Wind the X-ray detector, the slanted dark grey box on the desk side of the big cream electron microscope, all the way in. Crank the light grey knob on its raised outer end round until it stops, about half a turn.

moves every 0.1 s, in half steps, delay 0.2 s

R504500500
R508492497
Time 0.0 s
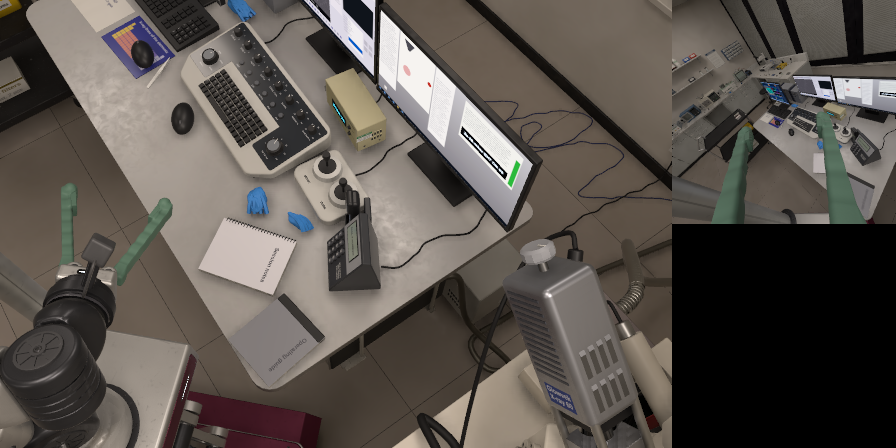C562 R431671356494539592597525496096e358657279

R512480497e465498489
R512466497e461482487
R506458498e459472487
R502468498e457480485
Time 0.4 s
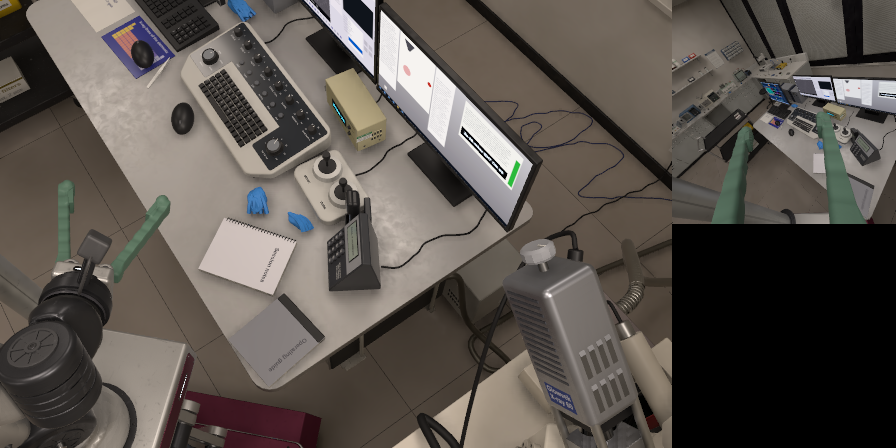C562 R432668355494539592597525496096e359656280

R500482500e459498485
hold
hold
R508500497
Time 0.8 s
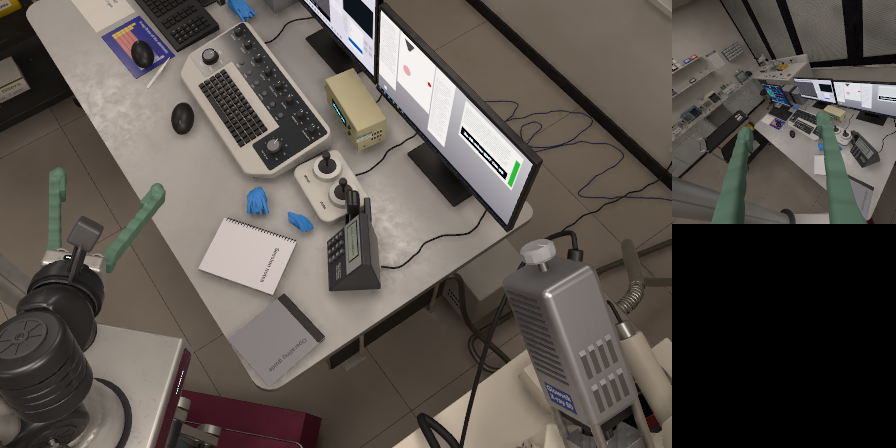C562 R432662355494539592597525496096e359647280

hold
hold
R512498501498502496500
R520500503493506490500
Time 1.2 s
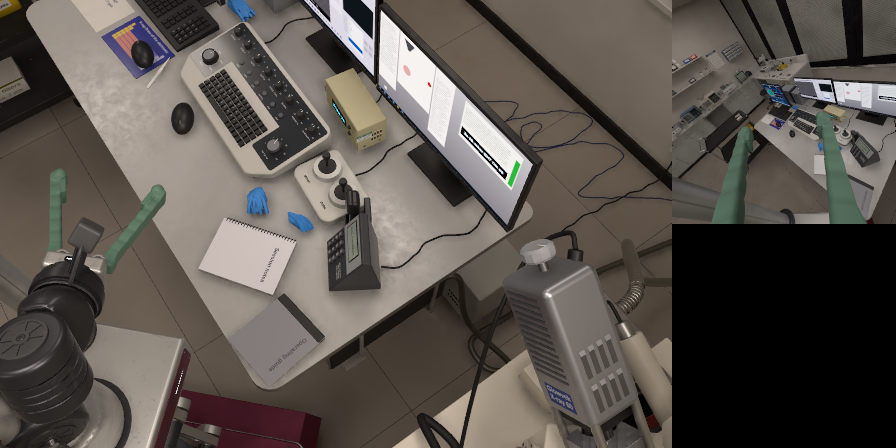C562 R432663355494539592597526496096e359648280

R532504504489510485500
R545508507484512479500
R555510508482514477500
R561510508480516475500
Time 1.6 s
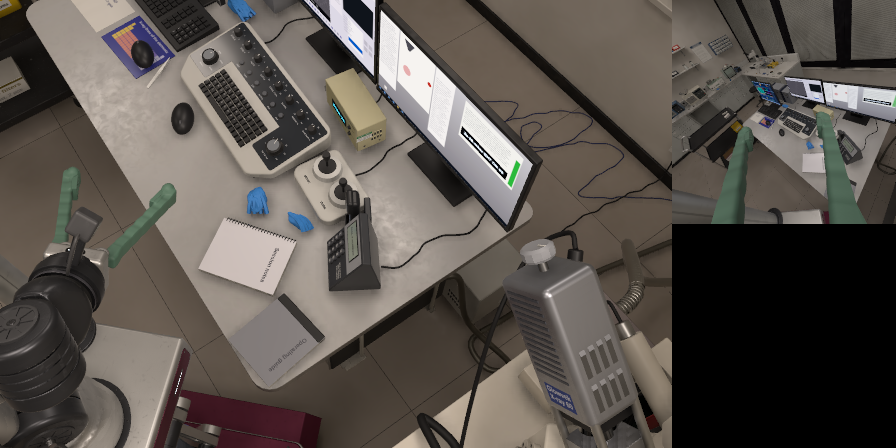C562 R438664357504546588598514488096e359647282

R563512507476516476500
R563512507476516476500
R569514507474516476500
R573514507474516478500
